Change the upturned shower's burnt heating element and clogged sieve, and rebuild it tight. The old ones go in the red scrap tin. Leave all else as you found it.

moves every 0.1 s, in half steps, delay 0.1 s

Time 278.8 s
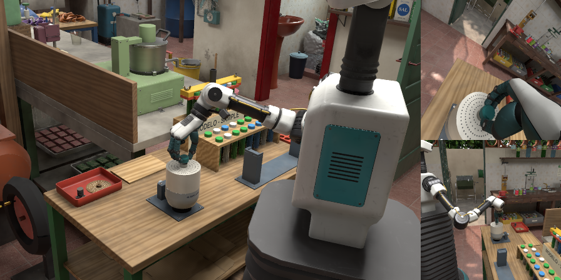C526 R489674569499600499415498447023t516526624i524563625m507564625r490543556l478541551e583639560

R501496498
R501496498
hold
hold
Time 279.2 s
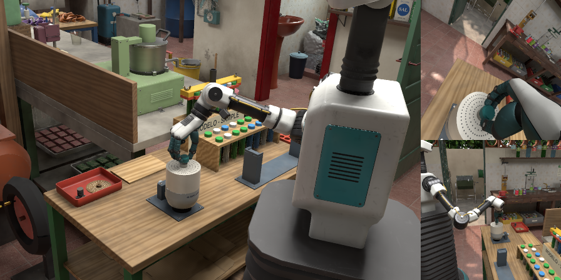C526 R489674569499600499415498447023t516526624i524563625m507564625r490543556l478541551e583639560

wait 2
R501498498t500521494i498492498m499490496
R502500501
hold
R498500499
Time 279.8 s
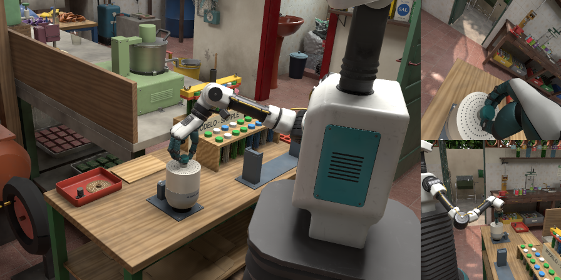C526 R489674570499600499415498447023t516526624i524564625m506565625r490543556l478541551e583638560

R496500498
R497500497
R498500495
hold
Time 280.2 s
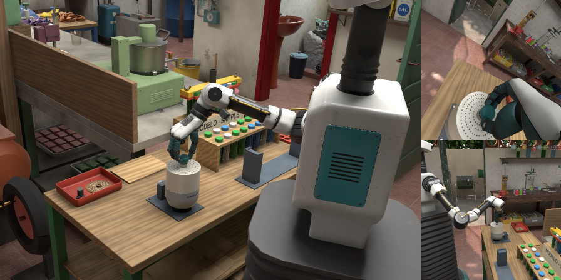C526 R489674570499600499415498447023t516526624i523564625m506565625r490543556l478541551e583639560

R500500494
R502500494
R503498497
R504498500
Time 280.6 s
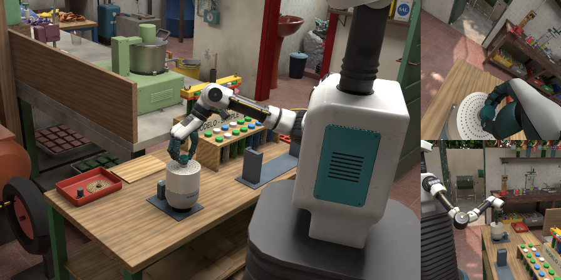C526 R489674569499600499415498447023t515526624i523564625m506565625r490543556l478541551e583639560

hold
R502500501
R500500500
hold
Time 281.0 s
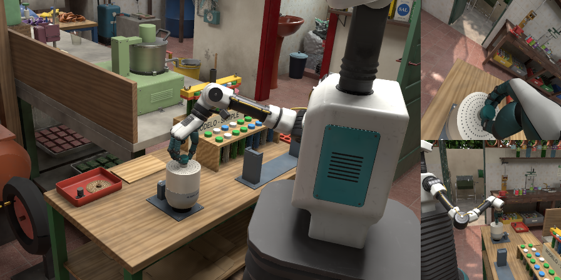C526 R489674569499600499415498447023t515527624i523564626m506565625r490543556l478541551e583638560

R499498497
hold
hold
R501498498
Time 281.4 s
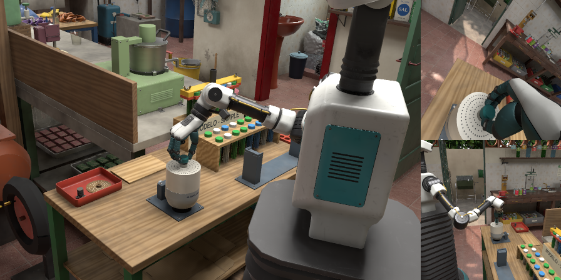C526 R489674569499600499415498447023t515527624i523564626m506565625r490543556l478541551e583639560

hold
R501502498
R501506498
R501508498
hold
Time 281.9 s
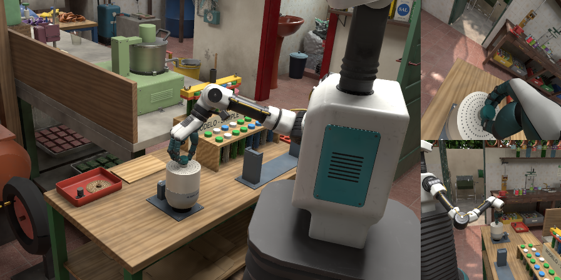C526 R489675569499600499415498447023t515527624i523564626m506565625r490543556l478541551e583640559

hold
R501500498500534500500
R501500498500568500500t502518494
R501500498503590499500i499492497m500490496
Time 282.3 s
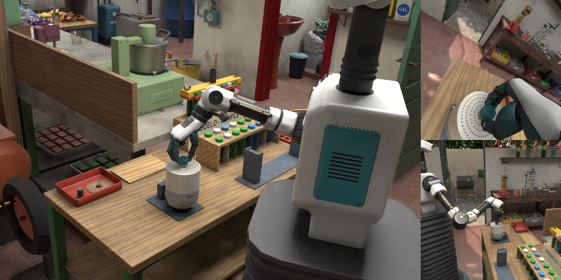C526 R489675569498600499406498465023t515527624i523564625m506565625r490543556l478541551e587639559

R501500498503594499500t501517495
R499500497500594500500
R499500497500594500500
R501500498501594498500
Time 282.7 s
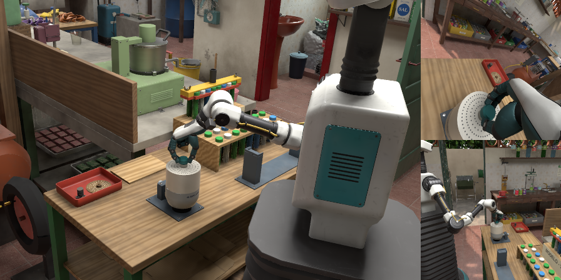C526 R488675569498600500402498518023t515527624i524564625m507566625r490543556l478541551e590646553

R501500498501596498500
R500500500501596498500
R500500500501594498500t502516495i498493498m499490497
R501500498501594498500
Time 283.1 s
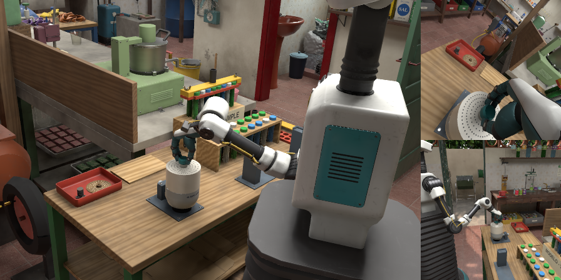C526 R488675570498600501431498573023t515526624i524564625m507565625r490543556l478541551e577662532

R501500498501594498500
R501500498501594498500
R501498498501590498500t500513497i500495499m500494498
R502500496501562498500t500505499i500498499m500498499
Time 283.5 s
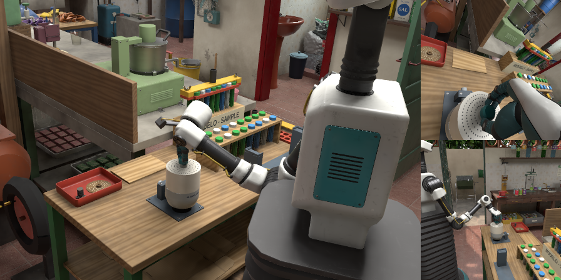C526 R488675570499600501486499599023t516526624i523564625m506565625r490543556l478541551e558666516

R502500496501532498500t500499500i500501500m500501500
R503500497501508498500t500497500i499504500m500503500
R507500499500498500500t500495500i500505500m500505500
R528498516t500493500i500508500m500509500r500498503l500500503
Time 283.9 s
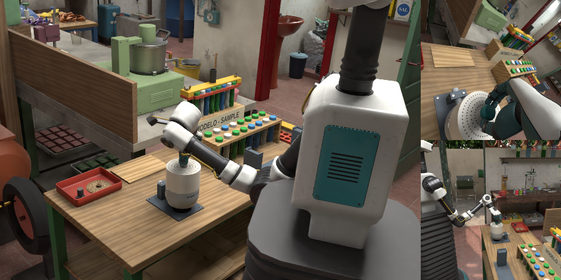C526 R489676570500600502506498600029t515524624i523567625m506567625r490543556l478541551e551664513

R542496530497498501500t500496500m500506500r500499503l500499503
R516496518r500498507l501498506
R472496495r500500504l500499504
R441496495t500501500r500500504l500500503
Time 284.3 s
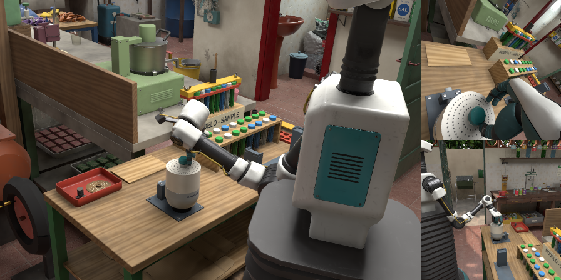C526 R493676574500600500505500600041t514518624i523574625m506574625r490541562l478540556e557665518

R443494517t502502500r500500502l500500502
R471496544t505505500r500500502
R504496558t505509500
R539498542t502510500r500499501l501500501
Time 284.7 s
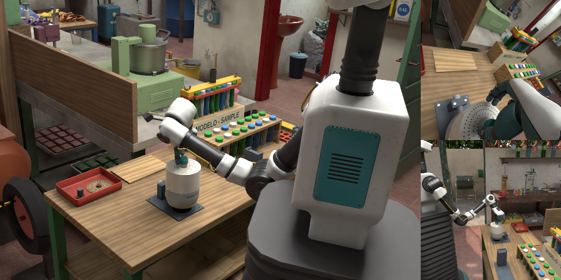C526 R484676577500600500505500600047t517513625i523574625m506574625r490541564l478540558e548662518

R559496514t497511500r500499501
R555496473t494505500
R533496447t493499500r500500501l500499501
R492496440t496497500
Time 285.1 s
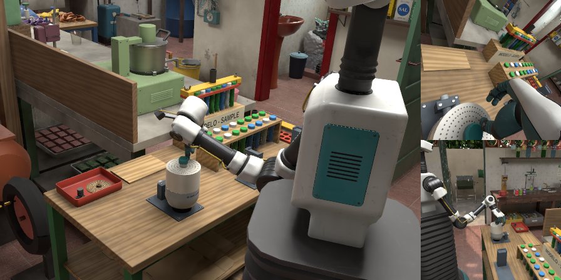C526 R493676579500600500505500600032t516527624i523574625m506574625r490540566l479540559e557663524

R460498455t498494500
R444498490t500493500
R445498523t506494501
R471498549t508499501
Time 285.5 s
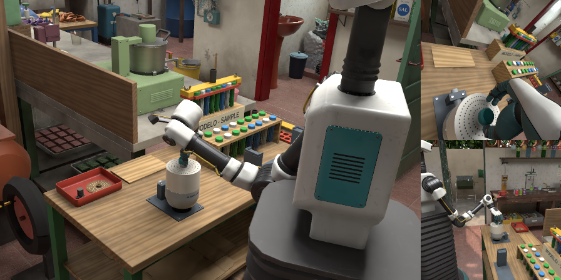C526 R488676573500600500505500600044t507516624i523574625m506574625r490540566l479539560e552664516

R501498559t509506500
R537496541t504510500
R558496516t499512499
R556496475t494508499
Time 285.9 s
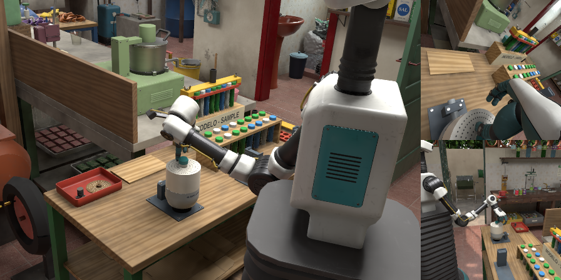C526 R489676582500600500506500600036t524523624i523574625m506574625r490540566l479539560e554662524

R535498447t491500500
R495498439t492495501
R462498452t495491502
R443498487t499491501
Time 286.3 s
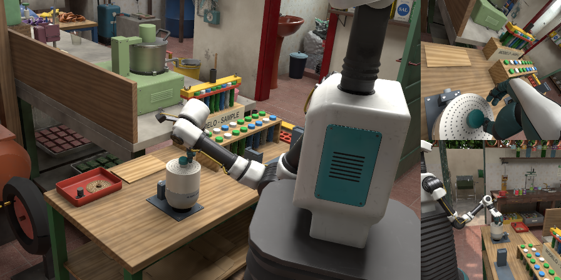C526 R493676574500600501505499600032t511527623i523574625m506574625r490540566l479539560e557664519

R443498522t505492501
R465498559t508498501
R494496578t508504501
R543496559t504509500
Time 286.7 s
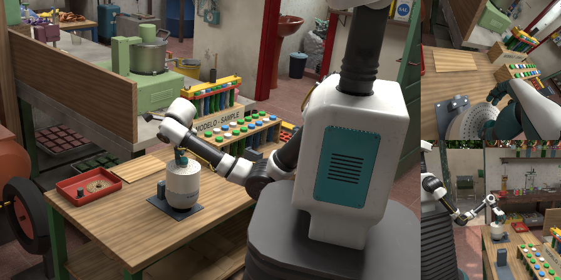C526 R484676578500600500505500600049t515510625i523574625m506574625r490540566l479539560e548662519

R577494519t500509499
R575494460502500501500t499504499
R540492424t498501500
R485496420
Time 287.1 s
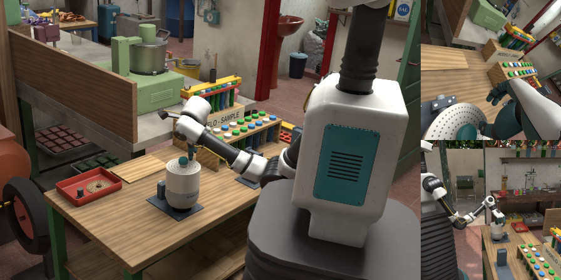C526 R496676580500600501505499600039t516520624i523574625m506574625r490540566l479539560e559663526

R445498440
R445498471
hold
R497498501
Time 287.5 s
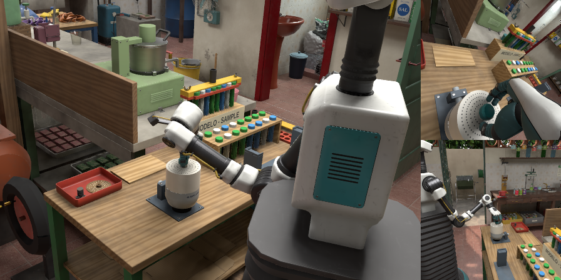C526 R488676570500600501505499600040t515519625i523574625m506574625r490540566l479539560e552665513

hold
hold
hold
R500496496
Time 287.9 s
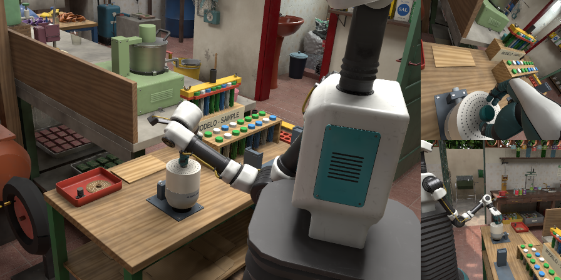C526 R489676570500600501505499600040t515519625i523574625m506574625r490540566l479539560e552664513

R500496496
R502496496
hold
hold
R502498496500456500500
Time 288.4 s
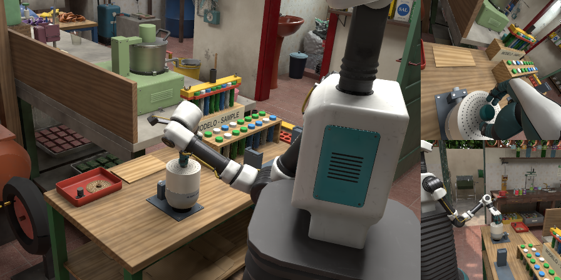C526 R489676570500600501505499600040t515519625i523574625m506574625r490540566l479539560e552664513

R500498494502410501500
R504496495502382501500
R503494497502380501500
R501494498499382502500
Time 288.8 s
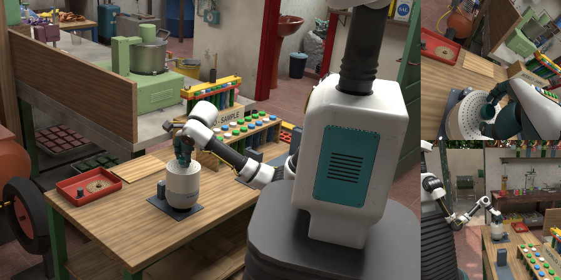C526 R489676570500600502451499587040t515519625i523574625m506574625r490540566l479539560e564666519

R499496497499384502500
R500496496497388501500
R499496493497390501500
R498494495497394501500
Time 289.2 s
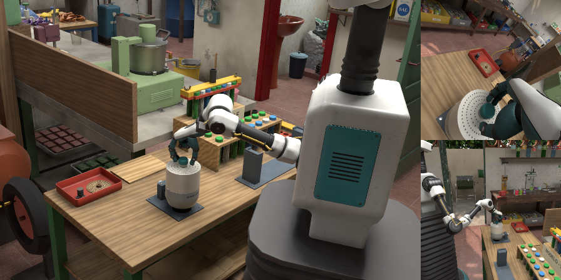C526 R489676570499600501404499529040t515519625i523574625m506574625r490540566l479539560e586654544

R497494497499400502500
R498496499499402502500
R498496499497402501500
R498496499497400501500
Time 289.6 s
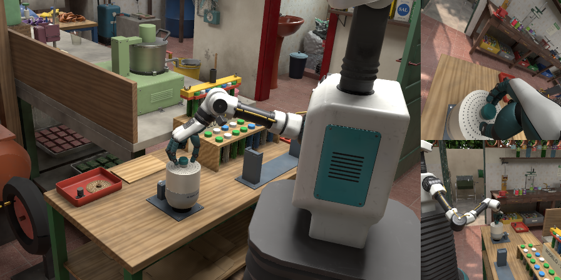C526 R489676569499600500407499463040t515519625i523574625m506574625r490540566l479539560e588640559

R496494498497394501500
R497496497500388500500
R498494495500412500500
R500496494500454500500
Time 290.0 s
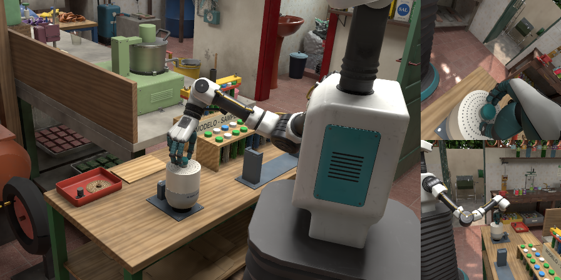C526 R489676570499600499454498411040t515519625i523574625m506574625r490540566l479539560e569642556

R503496497
hold
hold
hold
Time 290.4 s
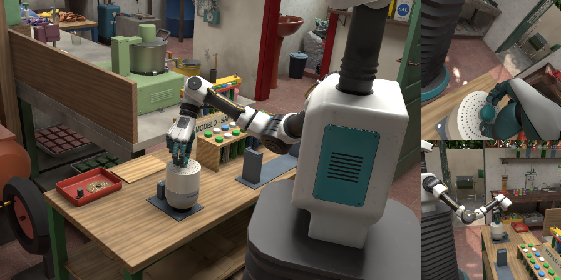C526 R489675569499600498464498407040t515519625i523574625m506574625r490540566l479539560e561642555

hold
R498498499
R500498500
hold
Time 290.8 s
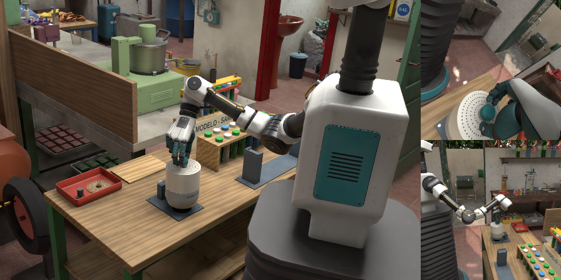C526 R488676570499600498464498407040t515519625i523574625m506574625r490540566l479539560e561642554

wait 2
R502496496500502500500t500506500i500496501m500495501
R502496496500504500500
R501496498500504500500t500505500i500496500m500495500
R501496498500506500500t500505500i500494500m500494500
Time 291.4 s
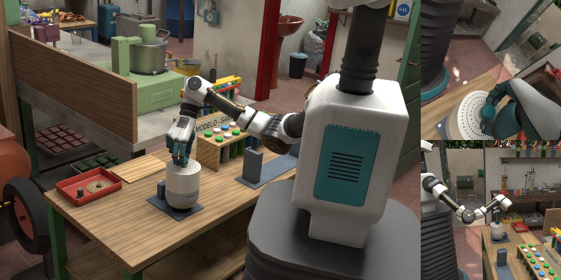C526 R489676570499600498463498407033t515523625i524571626m506571626r490540566l479539560e562642555

R501496498500506500500t500505500i500494500m500494500
R502498496500510500500t500500499i500495500m500494500
R501498498500536500500t500502499i500498499m500498499
R503498499500568500500t501511497i499496498m500495497r500500499l500501499
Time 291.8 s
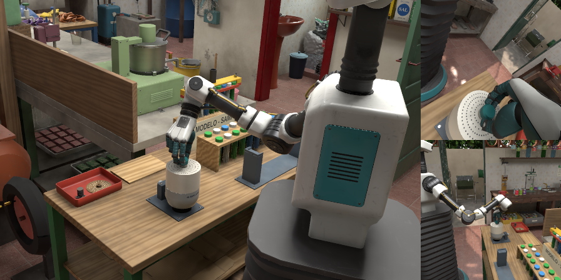C526 R488676570499600498457498410026t515525625i524566626m506566627r490540566l479539560e565642556

R503496499502588501500t502520495i499493498m500492496r500500497l501500497
R503496499502594501500t502524493i499490497m499489495l501500497
R502496496500592500500t502521493i499489497m499488495r500500497l501500497
R502496496500592500500t502520494m499487495r500500497l501500497
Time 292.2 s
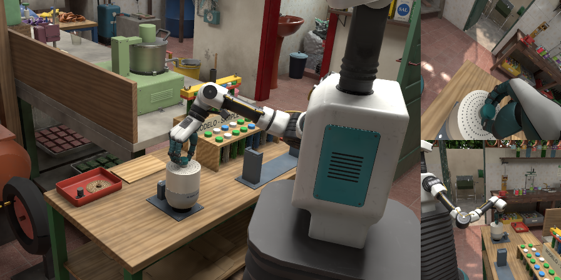C526 R489676570499600499415499447023t515528624i524566625m506567626r490540563l479539557e584640559

R499496497502592501500i498489497r500500497
R499496497502592501500r500500497l500500498
R499496497502594501500r500500497l500500498
R499496497502592501500
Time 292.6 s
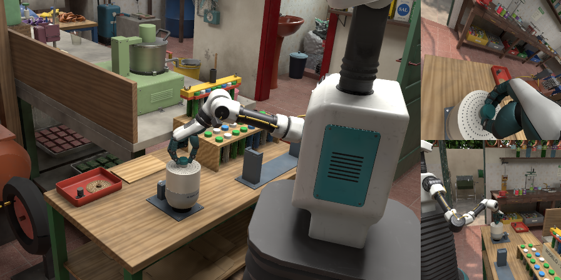C526 R489676570499600500400499498023t515528624i524566625m506566626r490540560l479539554e590643556

R499496497502594501500r500501498l500501498
R501496498502592501500
R500496500501592498500
R500496500501592498500t502521493r499501499l500501499
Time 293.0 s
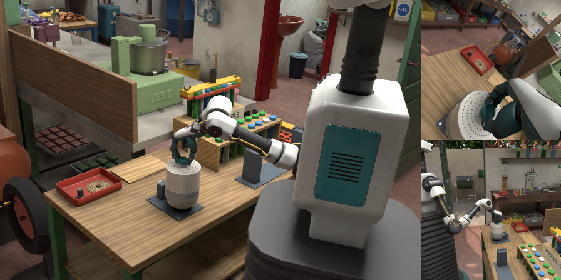C526 R489676570498600501417498556023t515528624i524565625m506566625r491541558l479540552e582660537

R501496498501592498500
R501496498503590499500
R501496498503590497500t501521493r500501499l500501499
R501496498502586496500
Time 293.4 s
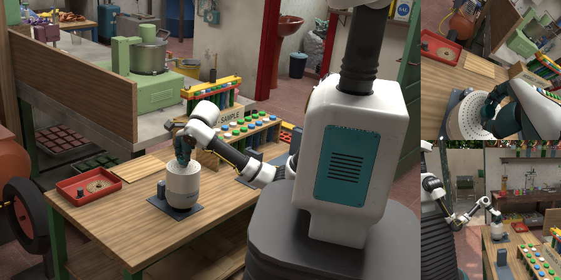C526 R489676570498600501465499594023t516528624i524565625m506566625r490542557l478541551e563666518

R501494498501558498500
hold
R503494499502504501500
hold
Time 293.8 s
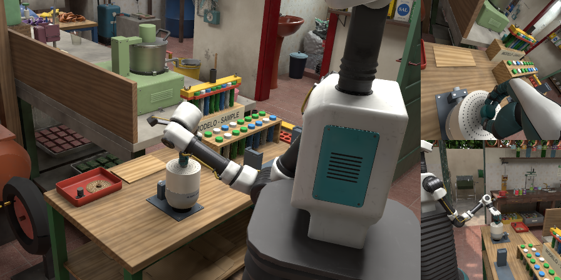C526 R488676570500600501505499600023t515528624i524565625m506566625r490542556l478542551e552665513

hold
R503496499500498500500t501511497i499495499m500494498
R503496499500494500500t500499500i500499500m500499500
R503496499500482500500t500498500i500502500m500502500
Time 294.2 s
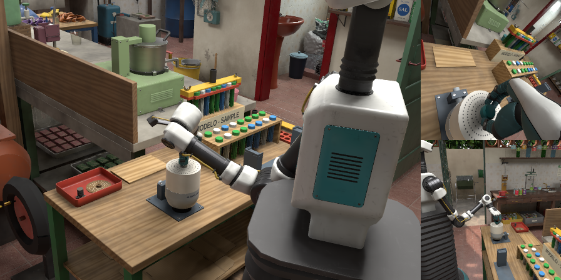C526 R489676570500600502505498600024t515527624i524565625m506566626r490542556l478542551e552665512

R501496498500464500500t500497500i500504500m500504500
R503496499500428500500t499493500i500509500m500509500r500499502l500499501
R503496499500394500500t499493500i500507500m500507500r500497503l501498505
R503496497500380500500t499496500r500499506l500499504
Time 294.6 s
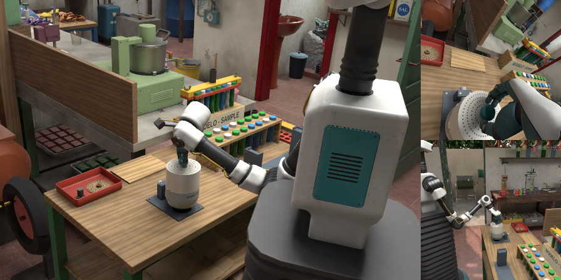C526 R489676570500600501462499593039t515520624i524573625m506574626r490541558l478541552e563666519

R502496496500382500500t500499500r500499504l501498504
R500496496499388502500t500501500r500500503l500499504
R500496496497390501500r500500502l501499504
R500496496497392501500r500500502
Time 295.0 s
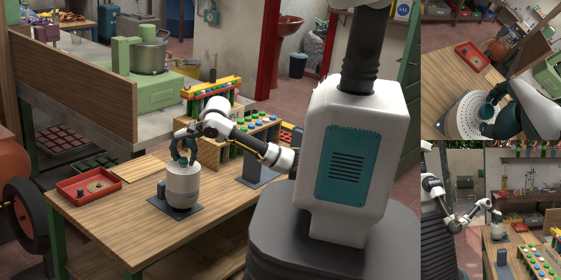C526 R489676570499600502413498548040t515519624i524574625m506575626r490540562l478539557e580660537

R500496496497398501500r500500502
R497496497497400501500r500500502l500500501
R496496498497402501500r500500502
R496496498497400501500
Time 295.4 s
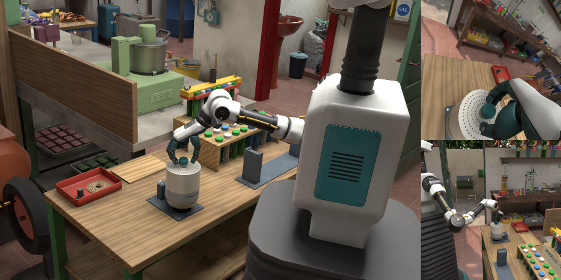C526 R489676570499600500403499474040t515519624i524574625m506575626r490540565l479539559e588641558

R498496499497400501500
R499496497497394501500
R499496497499388502500
R498494495499404502500
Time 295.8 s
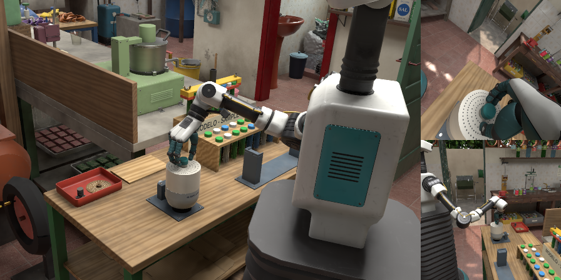C526 R489676570499600499435498424040t515519624i524574625m506575626r490540566l479539560e576641558

R498494495500446500500
R502496496501482498500
hold
hold
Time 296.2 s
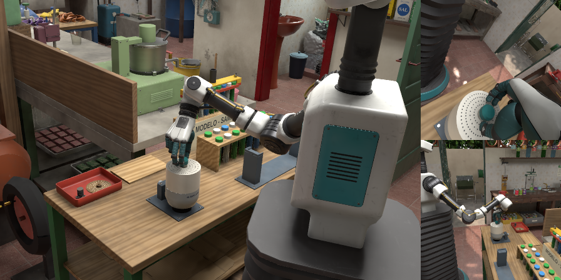C526 R488676569499600498465498406040t515519624i524574625m506575626r490540566l479539560e561642554

hold
hold
R499498497500502500500t500505500i500495500m500494500
R501498498500504500500
R503498499500506500500t500505500i500495500m500494500
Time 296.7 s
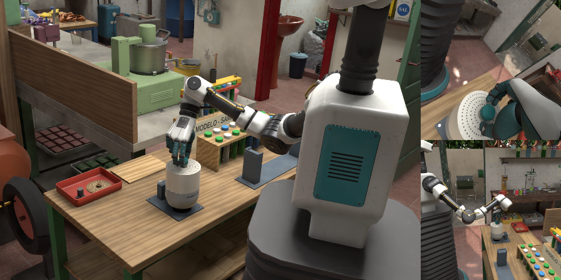C526 R489676570499600498464498407038t515520624i524573625m506573626r490540566l479539560e561642554

R503496499500506500500t500504500i500495500m500494500
R501496498500506500500t500504500i500495500m500494500
R501496498500510500500t500504500i500495500m500499500
R501496498502538501500t500504499i499498499m500497498
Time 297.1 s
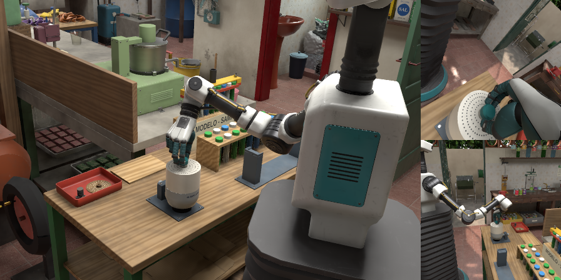C526 R489676570499600498461498408026t515525625i524567626m506567626r490540566l479539560e562642555

R503496499502568501500t501513497i499495498m500493497r500501498l500501498
R503496497500588500500t502519494i498492497m500491496r500500497l501500497
R503496497500588500500t503520494i498490497m500490496r500500497l501501497
R502494496500570500500i498489497r500500497l501501497
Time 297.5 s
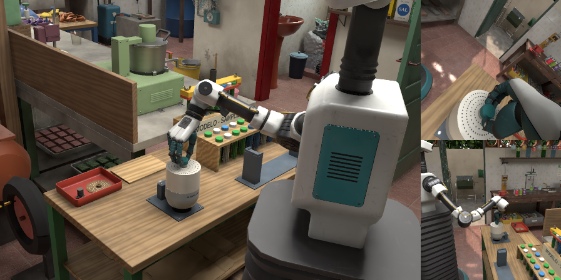C526 R489676570499600499430499429023t514528624i524566625m506566625r490541564l479539558e576641558

R500494496501548503500r500500497
R500496496501534503500r500500497l500500498
R500494496500530500500t504519494r500500497l500500498
R500494496500530500500
